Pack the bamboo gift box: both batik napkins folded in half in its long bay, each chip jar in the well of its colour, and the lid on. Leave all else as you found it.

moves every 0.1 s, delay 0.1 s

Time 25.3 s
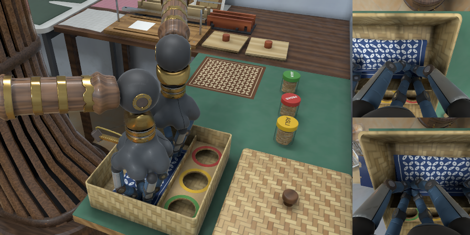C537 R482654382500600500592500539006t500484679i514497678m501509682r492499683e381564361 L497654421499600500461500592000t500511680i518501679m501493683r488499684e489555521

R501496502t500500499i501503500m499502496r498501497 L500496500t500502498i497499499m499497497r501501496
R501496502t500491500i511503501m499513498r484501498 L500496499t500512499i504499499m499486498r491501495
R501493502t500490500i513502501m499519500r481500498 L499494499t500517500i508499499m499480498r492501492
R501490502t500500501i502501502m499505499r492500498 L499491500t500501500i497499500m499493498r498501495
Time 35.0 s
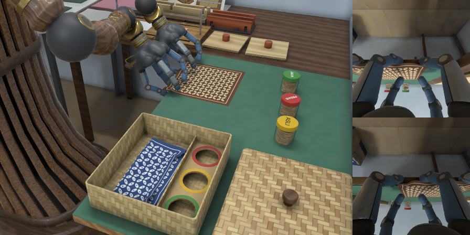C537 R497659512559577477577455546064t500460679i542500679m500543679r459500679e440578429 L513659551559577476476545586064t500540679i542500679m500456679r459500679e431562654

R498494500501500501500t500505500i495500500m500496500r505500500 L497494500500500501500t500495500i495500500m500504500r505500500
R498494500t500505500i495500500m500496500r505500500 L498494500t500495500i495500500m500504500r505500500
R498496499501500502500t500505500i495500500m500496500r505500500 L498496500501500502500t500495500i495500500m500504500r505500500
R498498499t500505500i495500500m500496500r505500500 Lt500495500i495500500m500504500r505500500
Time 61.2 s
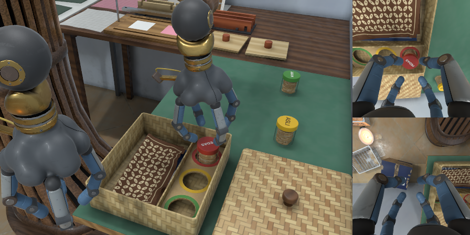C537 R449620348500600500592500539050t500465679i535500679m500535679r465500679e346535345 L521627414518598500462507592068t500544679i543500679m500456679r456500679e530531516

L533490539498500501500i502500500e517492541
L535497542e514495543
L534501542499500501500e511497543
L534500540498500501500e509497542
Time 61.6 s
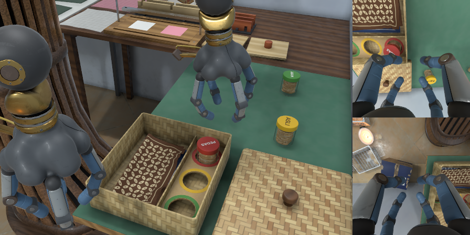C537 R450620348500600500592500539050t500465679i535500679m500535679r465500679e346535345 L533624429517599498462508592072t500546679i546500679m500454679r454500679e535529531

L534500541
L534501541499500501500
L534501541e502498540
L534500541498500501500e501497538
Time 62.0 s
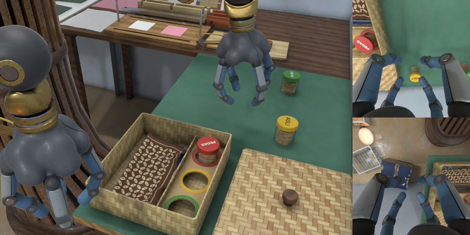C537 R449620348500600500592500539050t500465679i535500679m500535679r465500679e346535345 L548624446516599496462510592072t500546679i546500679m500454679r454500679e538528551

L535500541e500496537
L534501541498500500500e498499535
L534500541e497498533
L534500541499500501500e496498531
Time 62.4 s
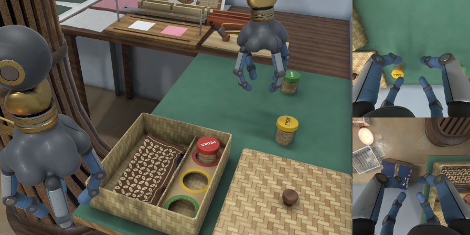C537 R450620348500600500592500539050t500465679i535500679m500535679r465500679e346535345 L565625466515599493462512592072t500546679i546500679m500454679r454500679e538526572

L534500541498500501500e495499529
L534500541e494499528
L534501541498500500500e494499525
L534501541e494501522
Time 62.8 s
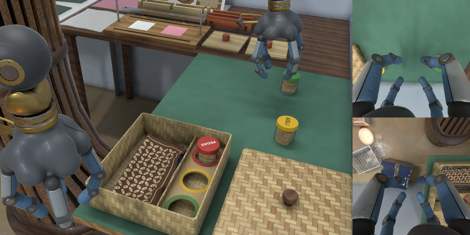C537 R449620348500600500592500539050t500465679i535500679m500535679r465500679e346535345 L578625481513599491462514591072t500546679i546500679m500454679r454500679e536525583

L534500540498500500500e494500520
L531500538
L525499531499500500500
L517500522
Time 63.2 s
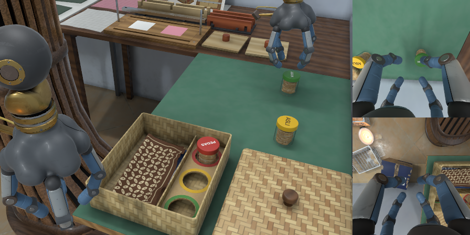C537 R449620348500600500592500539050t500465679i535500679m500535679r465500679e346535345 L595626500513598488462516591072t500546679i546500679m500454679r454500679e532526594

L509499512
L502499504500499500500
hold
hold
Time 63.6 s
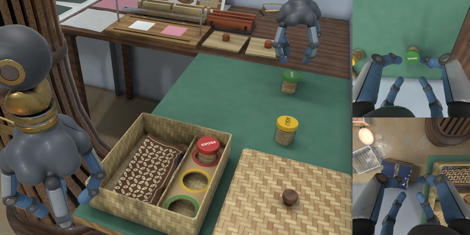C537 R449620348500600500592500539050t500465679i535500679m500535679r465500679e346535345 L598626504512598488461516591072t500546679i546500679m500454679r454500679e532526595

hold
L499512501
L499525501e500513491
L498532500499501500500e499517490
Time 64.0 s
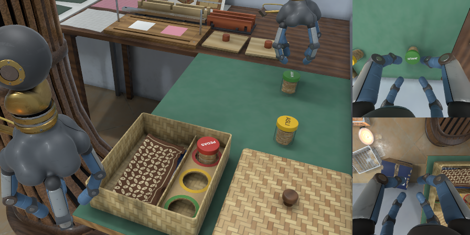C537 R449620348500600500592500539050t500465679i535500679m500535679r465500679e346535345 L598630504512599488461516591072t500546679i546500679m500454679r454500679e531529594

L499531501e498518491
L498528501
L499520501
L499510501
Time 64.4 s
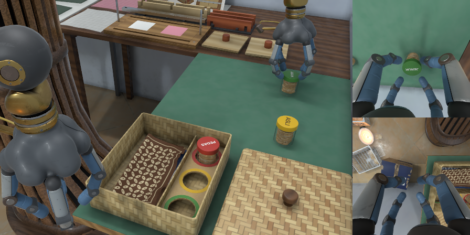C537 R450620348500600500592500539050t500465679i535500679m500535679r465500679e346535345 L598643504512598487462517591072t500546679i546500679m500454679r454500679e530536591

hold
hold
Lt500496500i497500500m500504500r503500500
Lt500491500i491500500m500509500r509500500
Lt500488500i487500500m500513500r512500500
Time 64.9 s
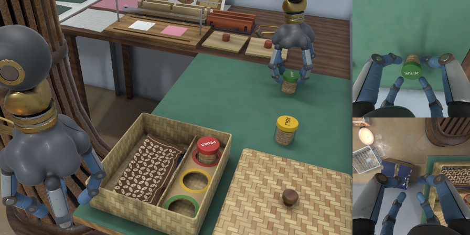C537 R449620348500600500592500539050t500465679i535500679m500535679r465500679e346535345 L598644504512598487462517591070t500545679i545500679m500455679r455500679e530536591

Lt500497499i496500499m500504499r504500499
Lt500495498i493500497m500508497r507500497
Lt500491496i490500495m500513494r512500495
Lt500490496i488500495m500514494r514500495
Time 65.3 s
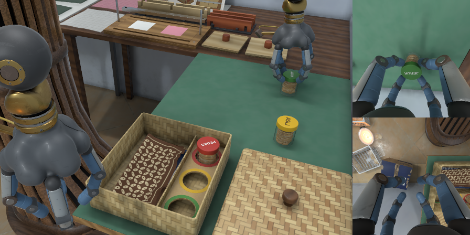C537 R449620348500600500592500539050t500465679i535500679m500535679r465500679e346535345 L598644504512598487462517591055t500538679i537500678m500462679r462500679e530536591

Lr513500495
Lm499513495
hold
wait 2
L499486501
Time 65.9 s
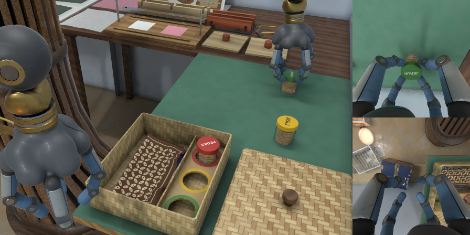C537 R449620348500600500592500539050t500465679i535500679m500535679r465500679e346535345 L598644504512598487462517591053t500537679i536500678m500464678r464500678e530536591

L499471501
L499457501e505474508
L496451498
L490452488
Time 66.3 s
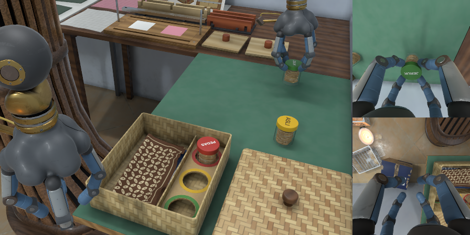C537 R449620348500600500592500539050t500465679i535500679m500535679r465500679e346535345 L597628503513598487462517591053t500537679i536500678m500464678r464500678e532526595

L481460476
L473475465e509487483
L468490459e510493475
L467497456
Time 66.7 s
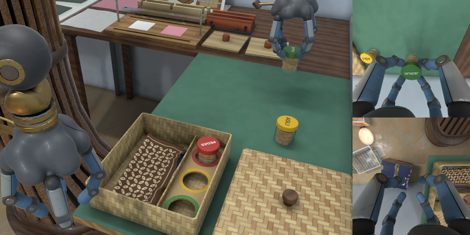C537 R449620348500600500592500539050t500465679i535500679m500535679r465500679e346535345 L587616489512598487462517591053t500537679i536500678m500464678r464500678e535520590

L467499456
L466499456t500490496m498513495r512501495e507504468
L467499457e507502465
L467499457e506504462
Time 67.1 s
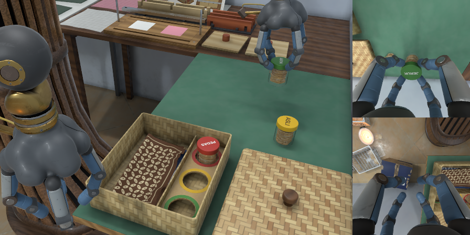C537 R450620348500600500592500539050t500465679i535500679m500535679r465500679e346535345 L574616472512598487462517591053t500537679i536500678m500464678r463500678e537522580

L466499457e504506463
L466499457e503505460
L467499457e502504457
L467499457e500505457
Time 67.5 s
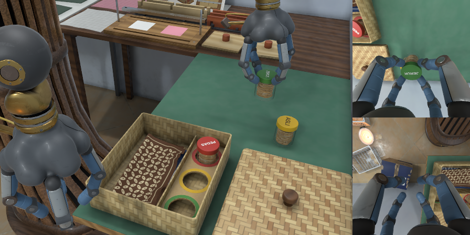C537 R449620348500600500592500539050t500465679i535500679m500535679r465500679e346535345 L560616452512598487462516591053t500537679i536500678m500464678r463501678e539523564

L466499457e498506456
L466499457i490501496e496506455
L467499457e494505454
L467498457e492504452
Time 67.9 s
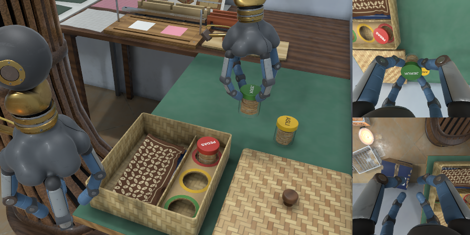C537 R449620348500600500592500539050t500465679i535500679m500535679r465500679e346535345 L544616430512598487462516591053t500537679i536500678m500464678r463501678e538525541

L467498457e490503453
L466499457e488503453
L466499457e485503453
L466499457e482504452
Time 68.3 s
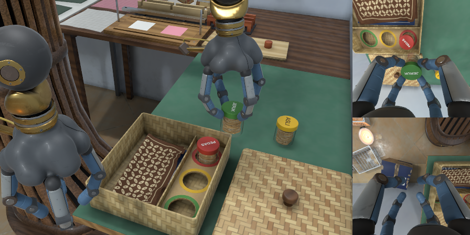C537 R449620348500600500592500539050t500465679i535500679m500535679r465500679e346535345 L532616412512598488462516591053t500537679i536500678m500464678r463501678e535525526

L467498457e480502452
L467499458e478502454
L467498457e474502453
L466498457e471502453
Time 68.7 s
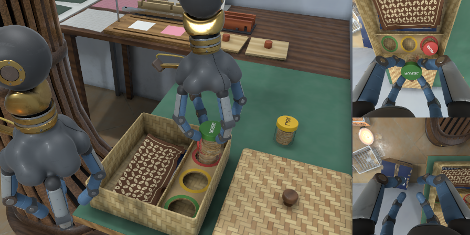C537 R449620348500600500592500539050t500465679i535500679m500535679r465500679e346535345 L515616390512599488462516591053t500537679i536500678m500464678r463501678e524526501

L467499458e469501455
L471505462e468504459
L476512469e469507466
L486519483
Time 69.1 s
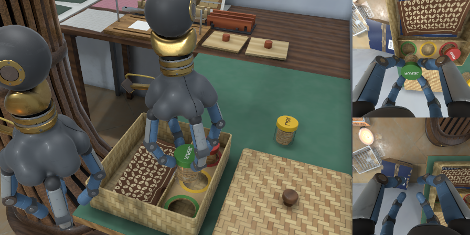C537 R449620347500600500592500539050t500465679i535500679m500535679r465500679e346535345 L503619373512599488462516591053t500537679i536500678m500464678r463501678e511528483

L495521496
L500514503
hold
hold
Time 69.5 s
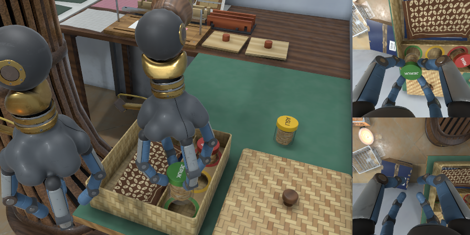C537 R450620348500600500592500539050t500465679i535500679m500535679r465500679e346535345 L502625371512598487462516591053t500537679i536500678m500464678r463501678e508531482

L499499501
L499501501
L500507501
L502514501t500489495i491501497m497512495r513501495
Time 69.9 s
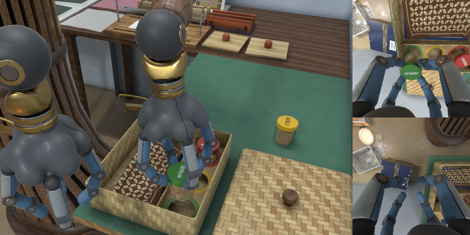C537 R449620348500600500592500539050t500465679i535500679m500535679r465500679e346535345 L502627371512598487462517591053t500537679i536500678m500464678r463501678e508532482

L502518501
L501517501500499500500
L501515501
L500514501e491505493
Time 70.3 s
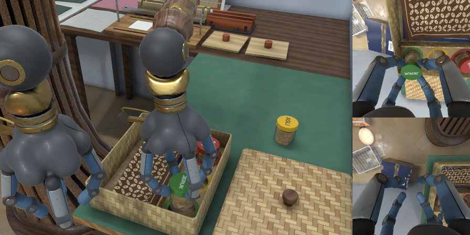C537 R449620348500600500592500539050t500465679i535500679m500535679r465500679e346535345 L503634371512599488461516591053t500536678i536500678m500463678r463501678e505536481

L499513501
L500512501
L499513502
L500511502
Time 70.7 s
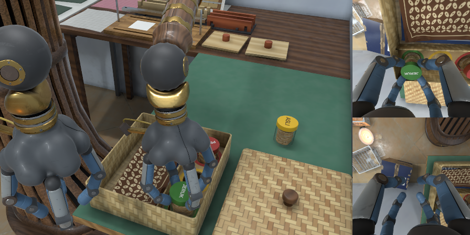C537 R449620348500600500592500539050t500465679i535500679m500535679r465500679e346535345 L503640371512598487461516591053t500536678i536500678m499463678r463501678e503538480

L499506502
hold
L499499501
hold
Lt500492497i494501498m499509497r510501496
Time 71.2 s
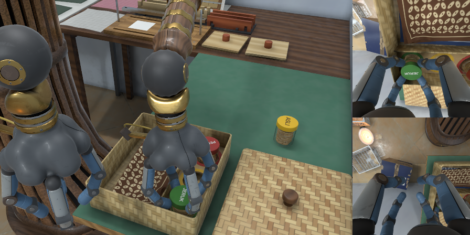C537 R449620348500600500592500539050t500465679i535500679m500535679r465500679e346535345 L503643371512598487461516591054t500537679i536500678m500463678r463501678e502540480

Lt500497499i498500499m500503499r503500499
L499499502t500501500i501500500m500499500r499500500
Lt500501500m500499500r499500500
Lt500502500i502500500m500498500r499500500
Lt500502500i502500500m500498500r498500500
Lt500503500i504500500m500497500r497500500
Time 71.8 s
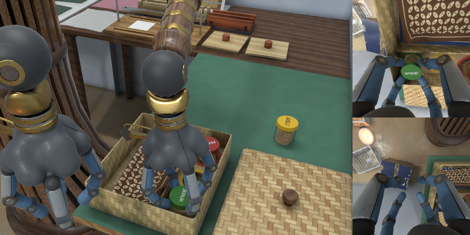C537 R449620348500600500592500539050t500465679i535500679m500535679r465500679e346535345 L503643371512598487461516591058t500539679i538500678m500461679r461501679e502540480

hold
Li504500500r497500500
hold
L500499501
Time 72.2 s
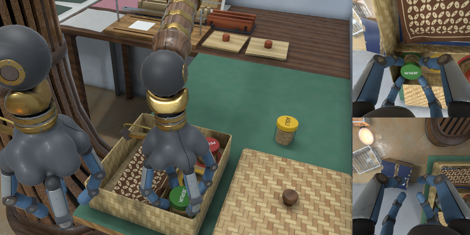C537 R449620348500600500592500539050t500465679i535500679m500535679r465500679e346535345 L503643371512598487461516591063t500542679i540500678m500459679r459501678e502540480

Lr498500500
L500497502
L500488502i501499500
L500476502i500499500
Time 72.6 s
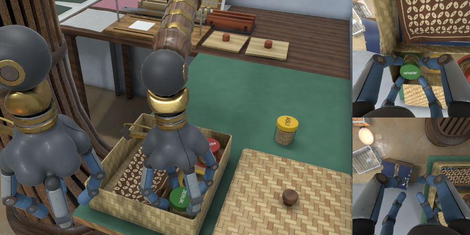C537 R449620348500600500592500539050t500465679i535500679m500535679r465500679e346535345 L503641371512598487461517591064t500542679i542500678m500458679r457501678e503539480

L500464503r500499501e510481500
L503459506t500503500i503500501m500497500r498499501
L517466517501500500500t500504500m500496500r497499500
L530480528
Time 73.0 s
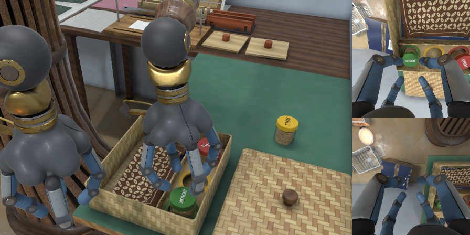C537 R449620348500600500592499539050t500465679i535500679m500535679r465500679e346535345 L506626374513598487462517591068t500544679i544500679m500456679r456500679e511532485

L538492535501500500500i502500500e525496527
L540498537502500499500e523495530
L540500537e520498529
L539500537e519499529
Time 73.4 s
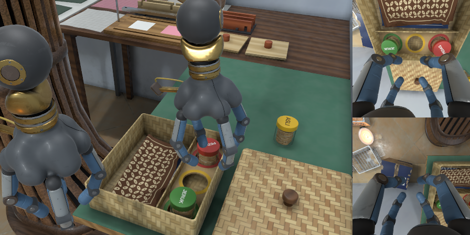C537 R450620348500600500592500539050t500465679i535500679m500535679r465500679e346535345 L524624390514598489462516591071t500546679i546500679m500455679r454500679e522530499

L539501537502500500500
L540501537
L540501537501499499500e514498528
L540500537501499499500
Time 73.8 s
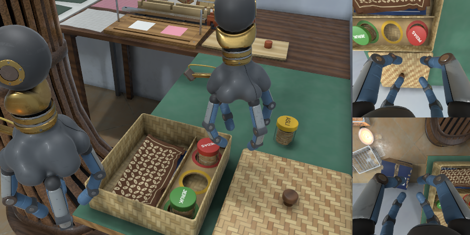C537 R449620348500600500592500539050t500465679i535500679m500535679r465500679e346535345 L539625404514599490462514591071t500546679i546500679m500455679r454500679e528530511

L540500536501500499500
L539501536
L539500536501500499500e508498524
L539500537502500499500e507496523
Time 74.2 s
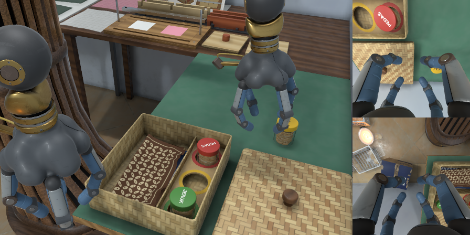C537 R449620348500600500592500539050t500465679i535500679m500535679r465500679e346535345 L557626419515598491462514591071t500546679i546500679m500455679r454500679e533529525

L539500536e506497521
L536500534e505499519
L529499528501499499500e503499514
L521500520e501500509
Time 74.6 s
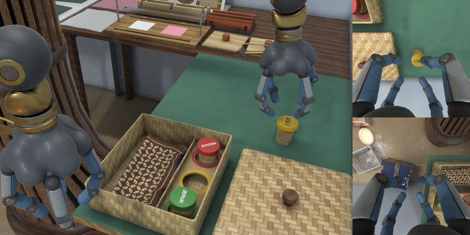C537 R450620348500600500592500539050t500465679i535500679m500535679r465500679e346535345 L574626435516599493462512591071t500546679i546500679m500455679r454500679e537528538

L511499510
hold
L499499501
hold
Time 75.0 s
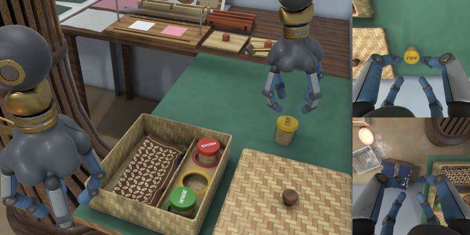C537 R449620348500600500592500539050t500465679i535500679m500535679r465500679e346535345 L577626438516598494461512591071t500546679i546500679m500455679r454500679e537528539

L499501502
L499511502
L499523502
L499530502
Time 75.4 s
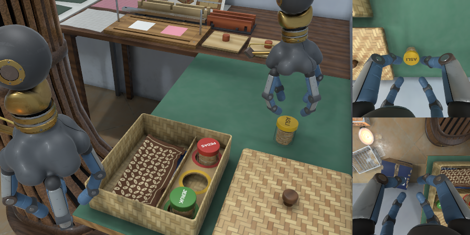C537 R449620348500600500592500539050t500465679i535500679m500535679r465500679e346535345 L577631438516598494461512591071t500546679i546500679m500455679r454500679e536531538

L499532502e493516490
L499527502
L499519502
L499509501
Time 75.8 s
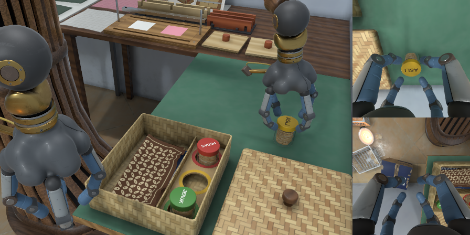C537 R450620348500600500592500539050t500465679i535500679m500535679r465500679e346535345 L577642438516599494461512591071t500546679i546500679m500455679r454500679e534536536

L498503501
hold
Lt500497500i498500500m500502500r502500500
Lt500491500i492500500m500508500r508500500
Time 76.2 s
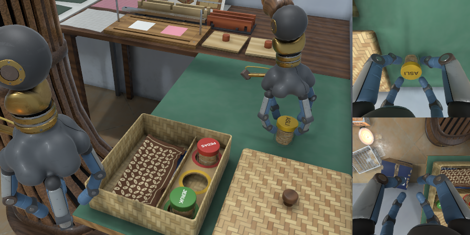C537 R449620348500600500592500539050t500465679i535500679m500535679r465500679e346535345 L577644438516598494461512591070t500545679i545500679m500455679r454500679e533537535

Lt500488500i488500500m500512500r511500500
Lt500495500i489500500m500511500r511500500
Lt500498500i495500500m500501500r505500500
Lt500496498i497500498m500504498r503500498
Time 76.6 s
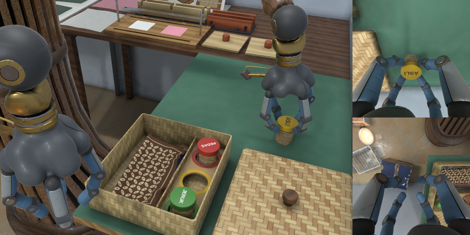C537 R449620348500600500592500539050t500465679i535500679m500535679r465500679e346535345 L577644438516598494461512591055t500537680i537500680m500463680r463500680e533537535

Lt500491497i492500496m500510496r508500496
Lt500488495i486500493m500516493r514500493
Li485500494m500516493r514500494
hold
hold
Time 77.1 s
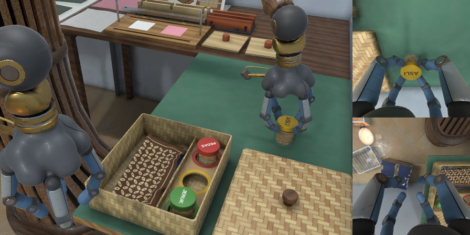C537 R449620348500600500592500539050t500465679i535500679m500535679r465500679e346535345 L577644438516598494461512591052t500535679i536500678m500463679r464500678e533537535

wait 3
L500487501
L499473501
L499461502e508479505
L497454501e509474504
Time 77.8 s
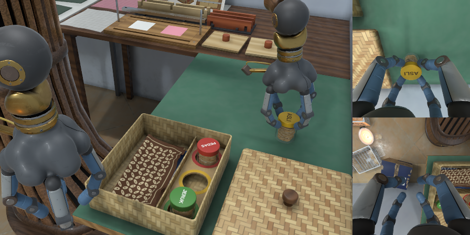C537 R450620348500600500592500539050t500465679i535500679m500535679r465500679e346535345 L577639438517598494461512591052t500535679i536500678m500463678r464500678e535535537

L490453495e507475499
L480458488
L470471481
L462484475
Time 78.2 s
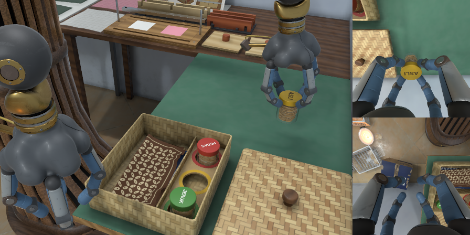C537 R449620348500600500592500539050t500465679i535500679m500535679r465500679e346535345 L573620435517598493461513591052t500535679i536500678m500464678r464500678e538524539

L458495472e495498473
L457498472
L457499473
L457499473
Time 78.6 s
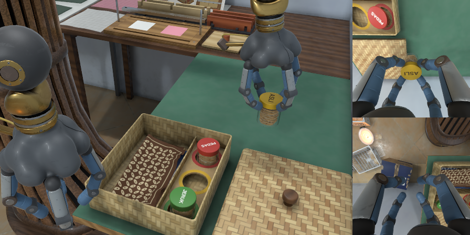C537 R449620347500600500592500539050t500465679i535500679m500535679r465500679e346535345 L553616421517598494461512591052t500535679i536500678m500464678r464500678e536523527

L457499473e489502469
L457499473e488500468
L458499473e486503466
L458499473e485504467
